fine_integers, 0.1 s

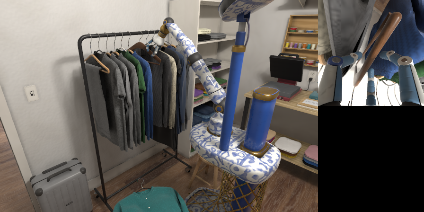R 675 32 1403, 56 15 -81, -8 99 12, 49, tips 0 -32 147, 28 16 147, -28 16 147. Camera -485 1014 1633, 68 -61 -41, -67 -74 -1
67498,3217,140333,-528,25311,1865,4898,0,-3233,14668,2840,1629,14664,-2813,1609,14656

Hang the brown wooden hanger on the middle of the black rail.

65878,3053,142232,-546,25227,1838,4910,0,-3296,14633,2832,1623,14670,-2830,1609,14662
